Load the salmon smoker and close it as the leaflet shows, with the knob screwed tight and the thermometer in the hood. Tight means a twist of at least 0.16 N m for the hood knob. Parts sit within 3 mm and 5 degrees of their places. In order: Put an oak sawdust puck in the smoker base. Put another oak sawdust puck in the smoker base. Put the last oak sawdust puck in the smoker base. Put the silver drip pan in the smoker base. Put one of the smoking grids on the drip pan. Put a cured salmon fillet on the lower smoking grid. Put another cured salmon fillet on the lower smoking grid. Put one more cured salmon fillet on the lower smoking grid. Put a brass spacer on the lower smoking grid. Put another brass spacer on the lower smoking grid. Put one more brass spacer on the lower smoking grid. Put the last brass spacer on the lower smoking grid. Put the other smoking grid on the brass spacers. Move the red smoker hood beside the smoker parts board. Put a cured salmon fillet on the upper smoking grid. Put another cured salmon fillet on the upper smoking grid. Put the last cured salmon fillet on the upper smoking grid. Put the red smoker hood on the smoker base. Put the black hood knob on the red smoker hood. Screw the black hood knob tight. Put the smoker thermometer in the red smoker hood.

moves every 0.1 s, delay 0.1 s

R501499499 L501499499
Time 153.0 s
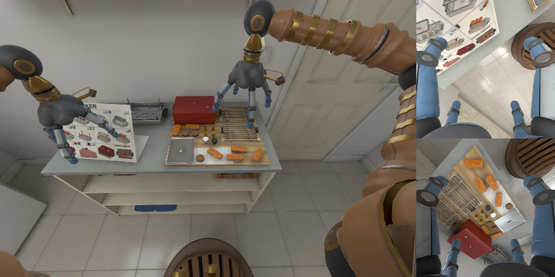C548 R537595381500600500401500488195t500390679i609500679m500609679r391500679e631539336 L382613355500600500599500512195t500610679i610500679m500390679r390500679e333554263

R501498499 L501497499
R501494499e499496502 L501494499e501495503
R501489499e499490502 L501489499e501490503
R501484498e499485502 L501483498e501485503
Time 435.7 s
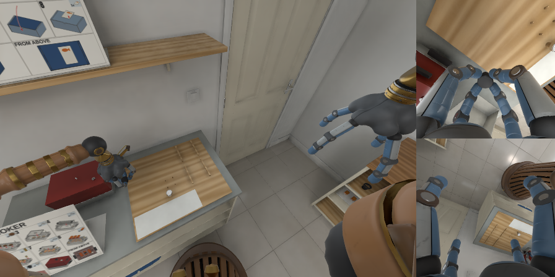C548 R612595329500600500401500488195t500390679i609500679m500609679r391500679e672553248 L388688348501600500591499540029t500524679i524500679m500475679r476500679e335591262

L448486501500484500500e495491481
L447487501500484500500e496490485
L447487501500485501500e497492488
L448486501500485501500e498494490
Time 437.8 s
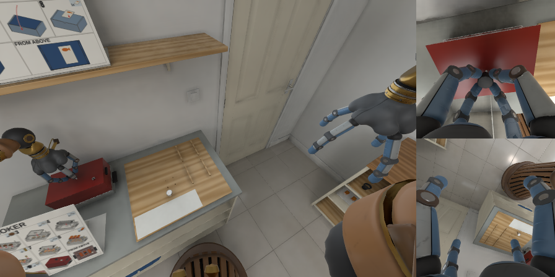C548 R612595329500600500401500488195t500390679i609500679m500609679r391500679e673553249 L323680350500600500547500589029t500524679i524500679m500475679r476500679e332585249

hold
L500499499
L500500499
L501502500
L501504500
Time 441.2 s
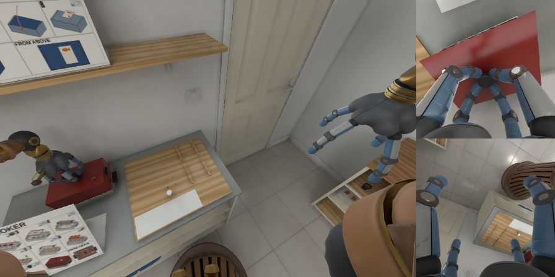C548 R612595329500600500401500488195t500390679i609500679m500609679r391500679e673553249 L324684350500600499429500429029t500524679i525501679m500475679r476500679e331579253

L501500499500547500500e500497503
L501500499500547500500
L501500499500547500500e500498504
L501500499500547500500
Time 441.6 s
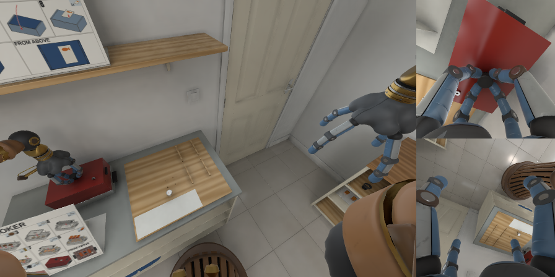C548 R612594329500600500401500488195t500390679i609500679m500609679r391500679e673552249 L324684350500600500400500495029t500524679i525501679m500475679r476500679e331577253

L501500499500547500500e500498503
L501500499500547500500
L501500499500547500500e501500502
L500500499500547500500
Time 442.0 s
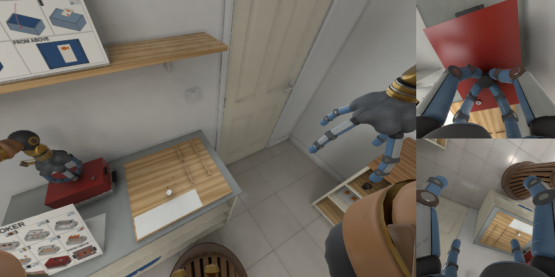C548 R612594329500600500401500488195t500390679i609500679m500609679r391500679e673552249 L324683350499600500422500563029t500524679i525501679m500475679r476500679e331576253

L500500499500544500500e500498503
L501499499500537500500
L500500499500526500500
L500500499500512500500r516500492
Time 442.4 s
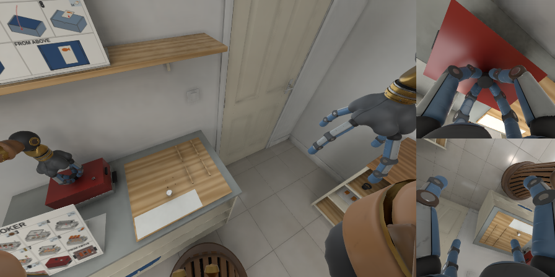C548 R612594329500600500401500488195t500390679i609500679m500609679r391500679e672553249 L324684351499600500478500597029t500524679i525500679m500475679r476500679e331576253

L500500499500503500500
Li485500493m500516492
hold
Lt500494497i492500496m500509496r509500496
Lt500499500i499500500m500501500r501500500
Lt500501500i501500500m500499500r499500500
Lt500502500i501500500m500499500r498500500
Lt500502499i502500499m500498499r498500499
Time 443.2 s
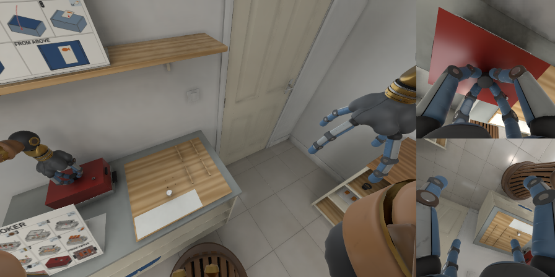C548 R612594329500600500401500488195t500390679i609500679m500609679r391500679e673553249 L324684351500600500489500599031t500525680i526500679m500474680r475500680e331576253

Lt500503500i503500500m500498500r498500500
L500499499t500507500i507500500m500494500r494500500
Lt500505500i505500500r495500500
Li503500500m500497500
